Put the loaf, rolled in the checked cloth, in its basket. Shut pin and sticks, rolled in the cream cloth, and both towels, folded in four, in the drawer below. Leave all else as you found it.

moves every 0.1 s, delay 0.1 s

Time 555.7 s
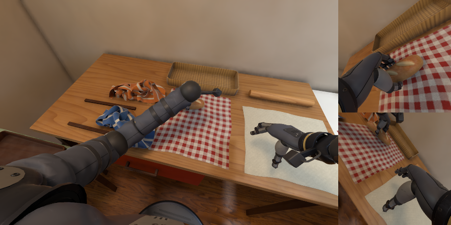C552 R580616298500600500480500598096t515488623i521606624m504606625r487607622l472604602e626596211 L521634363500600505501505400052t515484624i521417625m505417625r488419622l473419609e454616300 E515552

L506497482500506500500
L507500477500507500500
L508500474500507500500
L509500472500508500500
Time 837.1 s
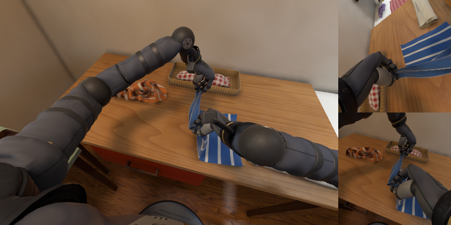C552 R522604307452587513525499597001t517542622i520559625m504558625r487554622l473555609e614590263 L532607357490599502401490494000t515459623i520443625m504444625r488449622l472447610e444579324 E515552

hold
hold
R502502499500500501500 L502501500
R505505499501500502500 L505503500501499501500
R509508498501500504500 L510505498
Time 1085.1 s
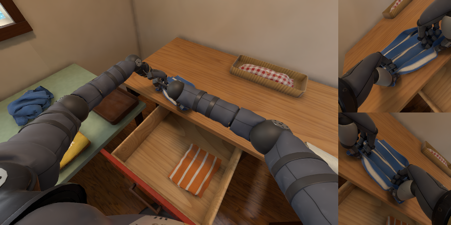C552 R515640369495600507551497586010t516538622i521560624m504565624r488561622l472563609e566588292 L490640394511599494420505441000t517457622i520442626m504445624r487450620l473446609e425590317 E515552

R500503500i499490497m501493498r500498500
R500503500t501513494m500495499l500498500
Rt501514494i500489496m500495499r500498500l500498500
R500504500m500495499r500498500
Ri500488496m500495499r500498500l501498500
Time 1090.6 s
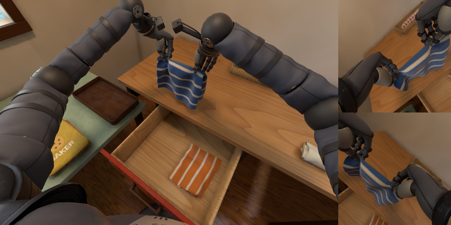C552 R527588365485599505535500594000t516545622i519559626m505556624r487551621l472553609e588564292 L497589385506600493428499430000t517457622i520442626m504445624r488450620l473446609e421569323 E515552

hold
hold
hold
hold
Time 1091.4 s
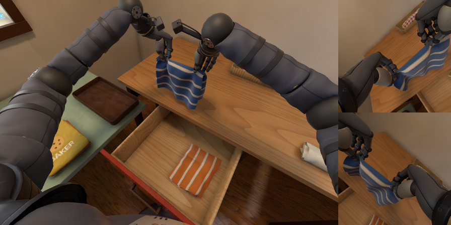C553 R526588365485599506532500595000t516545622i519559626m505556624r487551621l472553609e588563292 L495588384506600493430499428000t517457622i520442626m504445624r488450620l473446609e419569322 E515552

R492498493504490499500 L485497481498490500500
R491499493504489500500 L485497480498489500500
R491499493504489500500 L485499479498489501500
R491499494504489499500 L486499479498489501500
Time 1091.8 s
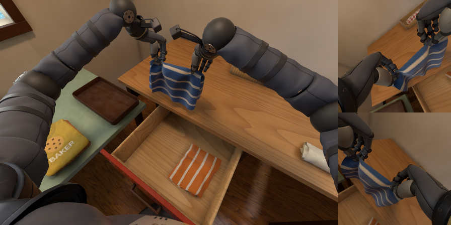C553 R523588363485599509518494598000t516545622i519559626m505556624r487551621l472553609e591564291 L490588376507599491441497419000t517457622i520442626m504445624r488450620l473446609e411570319 E515552

R491499494504488499500l501499500 L486499480498489501500
R491500494504488499500 L486500480497489500500
R490500494504489500500 L487500480497489500500
R490501494504490500500 L487500481498489501500
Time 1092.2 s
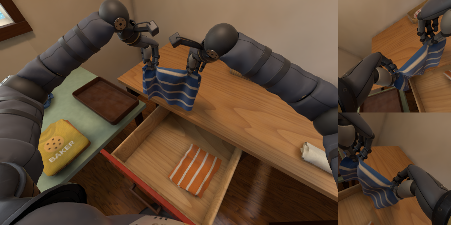C552 R519587360485598512501488599000t517545622i519559626m505556624r487551621l473553609e593566290 L484587368508599490455494411000t516457622i520442626m504445624r488450620l473446609e404570315 E515552

R490502494503491499500 L487501481499489501500
R489503494503491499500 L488503480498489501500
R488503494503491499500 L488504479498488501500e486496491
R489504495503491499500 L488504480498488501500
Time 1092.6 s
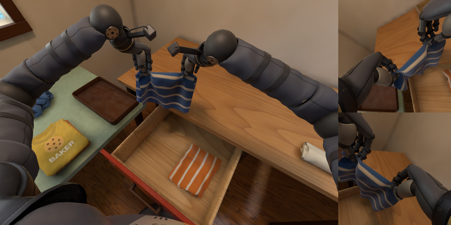C552 R514588358484598515487483598000t517545622i519559626m505556624r487551621l473552609e594568289 L478588359509599489470492405000t516457622i520442626m504445624r488450620l473446609e398570311 E515552

R488505495503491499500 L489505480498488501500
R488506495503491499500 L490507480498488501500
R488508496503491499500 L490507480498488501500
R488508496503490499500e501502499 L490508481498489501500
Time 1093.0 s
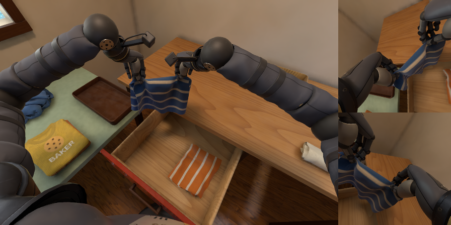C552 R509590356483597517474479594000t517545622i519559626m505556624r487551621l473552609e593569289 L474590351510599488488489401000t516457622i520442626m504444624r488450620l473446609e394569307 E515552

R488509496503490499500 L491509482498489501500
R489508497503491499500 L492509483498488501500
R489510498503491499500 L493509484499488501500
R489510498503491499500 L494510485499488501500
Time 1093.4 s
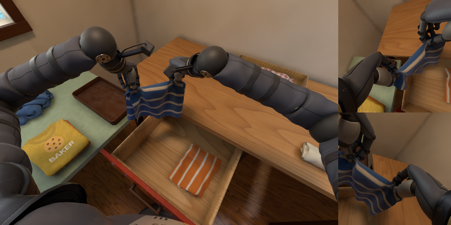C552 R504594354483597518460476589000t517545622i519559626m505556624r487551621l473552609e593571289 L470594343511599488506487401000t516457622i520442626m504444624r488450620l473446609e391569305 E515552

R489512499502491500500 L494512486499488501500
R489514499502491500500 L495514487499489501500
R489518500502491499500 L496517487499489501500
R489520500503491499500 L497520487499488501500
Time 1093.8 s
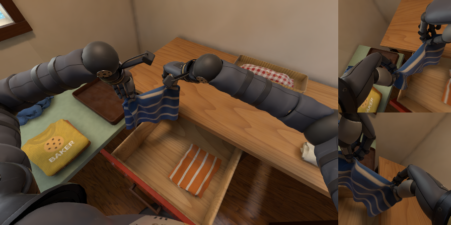C552 R499599354481596519449473582000t517545622i519559626m505555624r487551621l473552609e592574289 L467599337512599489523486404000t516457622i520442626m504444624r488450620l473446609e391571304 E515552

R489522501503491500500 L497522487499488501500
R489523501502491500500 L497523488500488501500e500506499
R489524501502491500500 L497524489500488501500e500502500
R489525502503492499500 L497524491499488501500e502504501
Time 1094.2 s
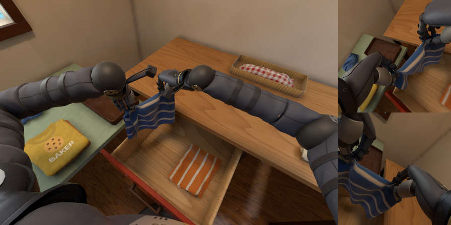C552 R494608354479596520438471573000t517545622i519559626m505555624r487551621l473552609e589578288 L466608332513599490539486409000t516457622i520442626m504444624r488450620l473446609e391575303 E515552

R489525502502492499500 L497525492499489501500e504509500
R489525503502492500500 L496525493499490501500
R489525503501493500500 L496526494500491501500
R489526503501493500500 L496526496500493501500
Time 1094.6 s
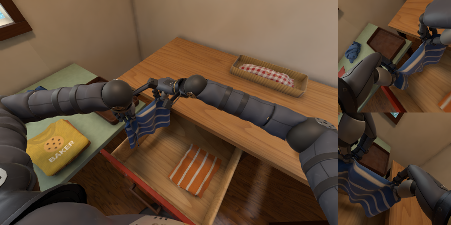C553 R489619355477595520429470564000t517545622i519559626m505555624r487551621l473552609e586582289 L465619329513599492554486417000t516457622i520442626m504444624r488450620l473446609e392578303 E515552

R489527504500494500500 L495527497500494500500
R489528504500494500500e486504503 L494528498500494500500
R491529503500495500500 L495529498500494500500
R494528503501496500500 L496529499500496500500
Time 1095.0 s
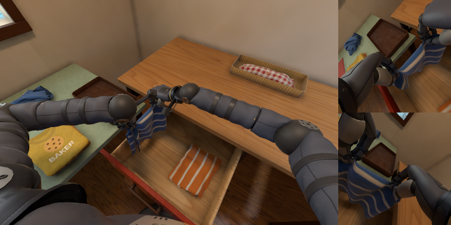C552 R483631356475595518423470556000t517545622i519559626m505555624r487551621l473552609e580585290 L462630328514599493562486423000t516457622i520442626m504444624r488450620l473446609e392583300 E515552

R497527502500497500500 L497528500500498500500
R498525502 L497525500
R499520501 L498520500
R499514501 L498515500
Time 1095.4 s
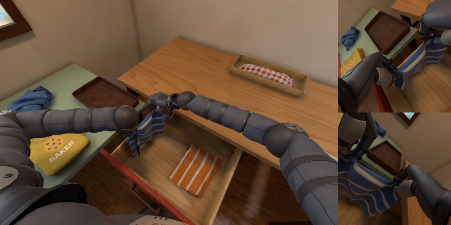C553 R481642357475595517421470553000t517545622i519559626m505555624r487551621l473552609e575589289 L461642328514599494565486426000t516457622i520442626m504445624r488451620l473446609e392587298 E515552

R500507501
L500502500
hold
hold
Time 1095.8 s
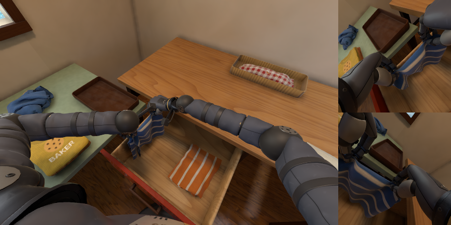C552 R481646357475595517421469553000t517545622i519559626m505555624r487551621l473552609e573591288 L461646328514599494565486426000t516457622i520442626m504444624r488451620l473446609e392588297 E515552

hold
hold
hold
hold
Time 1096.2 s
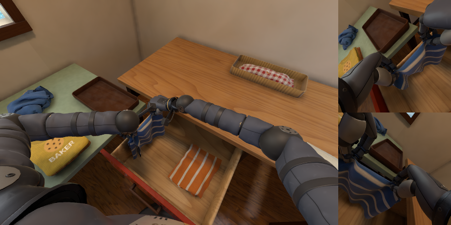C552 R481646357475595517421469553000t517545622i519559626m505555624r487551621l473552609e573591288 L461646328514599494565486426000t516457622i520442626m504444624r488451620l473446609e392588297 E515552

hold
hold
hold
hold
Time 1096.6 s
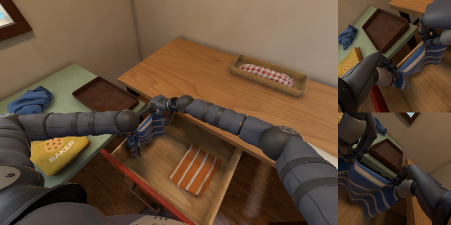C552 R481646357475595517421469553000t517545622i519559626m505555624r487551621l473552609e573591288 L461646328514599494565486425000t516457622i520442626m504444624r488451620l473446609e392588297 E515552

hold
hold
hold
hold
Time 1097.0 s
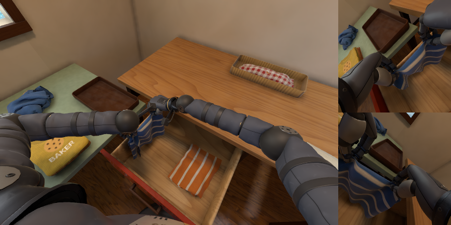C552 R481646357475595517421469553000t517545622i519559626m505555624r487551621l473552609e573591288 L461646328514599494565486425000t516457622i520442626m504444624r488451620l473446609e392588297 E515552

hold
R500503501 L499503499
R500507501 L499507500e500499500
R500511501 L499512500
R500514501501501500500 L499515500500499500500
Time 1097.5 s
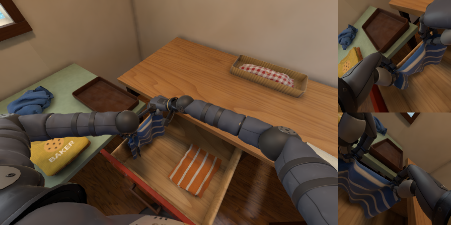C552 R481648357475595517421470553000t517545622i519559626m505555624r487551621l473552609e573591288 L461647328514599494565486426000t516457622i520442626m504445624r488451620l473446609e392588297 E515552

R501515500 L500516498
R503514498 L503515496
R508512496 L508512493
R513511493 L512511491
